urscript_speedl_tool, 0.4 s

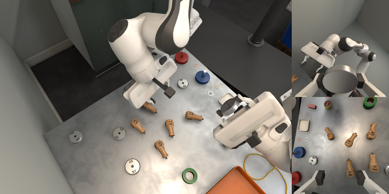R 45 646 364, 43 88 -19, -70 19 -69, 60. L 237 541 261, -76 -44 48, 62 -71 34, 57. Camera 796, 0 88 48, 100 0 0

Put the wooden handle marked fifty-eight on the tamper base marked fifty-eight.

speedl(in_tool([-0.158, 0.062, 0.097, -0.22, -0.52, -0.37]), a=5) # right
rq_move(63) # right
speedl(in_tool([-0.002, -0.001, 0.000, 0.00, 0.01, -1.58]), a=5) # left
rq_move(105) # left
